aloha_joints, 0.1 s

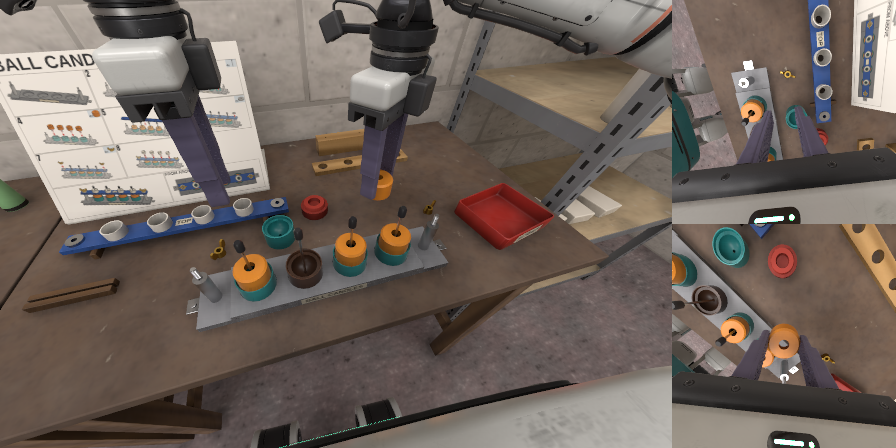R joints 110 35 -88 96 -71 101 -159, 445 -143 926, 0 1 -100, 68 -73 -1, 47. L joints 135 23 -113 92 130 -87 154, 430 94 965, 0 1 -100, 100 8 0, 36. Torso joints 203. Base. Camera 147 -15 1170, 66 -13 -74, -19 -98 0
[2.351, 0.394, -1.980, 1.605, 2.274, -1.520, 2.692, 0.28, 1.922, 0.603, -1.533, 1.682, -1.247, 1.761, -2.774, 0.37, 0.203, 0.000, 0.000, 0.000]

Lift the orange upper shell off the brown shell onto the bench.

[2.379, 0.310, -1.932, 1.625, 2.332, -1.502, 2.793, 0.28, 1.862, 0.678, -1.574, 1.665, -1.332, 1.725, -2.852, 0.29, 0.203, 0.000, 0.000, 0.000]
